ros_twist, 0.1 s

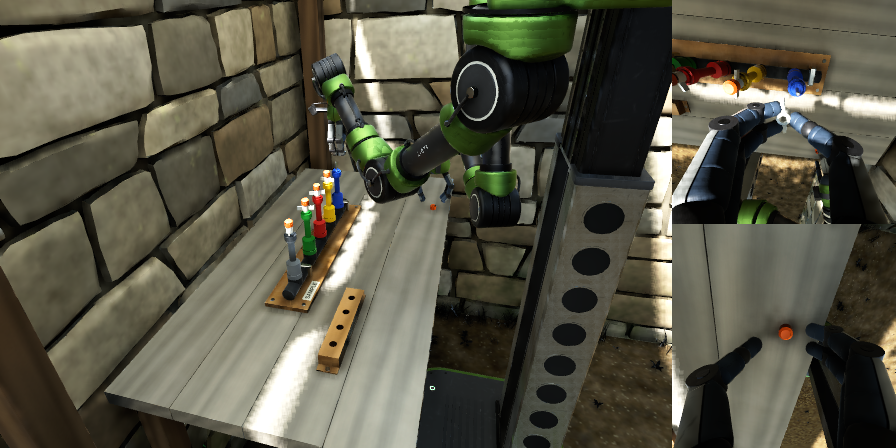R 212 -405 844, 0 0 -100, -97 -26 0, 48, tips 0 -33 146, 12 32 147, -12 32 147. L 480 -255 1045, 0 5 -100, 0 -100 -5, 5, tips 0 13 145, 12 -10 146, -12 -7 146. Base. Camera 133 889 1476, 27 -83 -50, -96 -28 -5

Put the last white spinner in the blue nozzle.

right_twist: {linear: {x: 0.000, y: 0.000, z: 0.000}, angular: {x: 0.00, y: 0.00, z: 0.00}}
right_gripper: {position: 0.048}
right_thumb: {thumb_x: 0.000, thumb_y: 0.000, thumb_z: 0.000}
right_index: {index_x: 0.000, index_y: 0.000, index_z: 0.000}
right_middle: {middle_x: 0.000, middle_y: 0.000, middle_z: 0.000}
left_twist: {linear: {x: 0.027, y: -0.015, z: -0.051}, angular: {x: 0.00, y: 0.00, z: 0.00}}
left_gripper: {position: 0.000}
left_thumb: {thumb_x: 0.000, thumb_y: 0.000, thumb_z: 0.000}
left_index: {index_x: 0.000, index_y: 0.000, index_z: 0.000}
left_middle: {middle_x: 0.000, middle_y: 0.000, middle_z: 0.000}
cmd_vel: {linear: {x: 0.000, y: 0.000}, angular: {z: 0.00}}
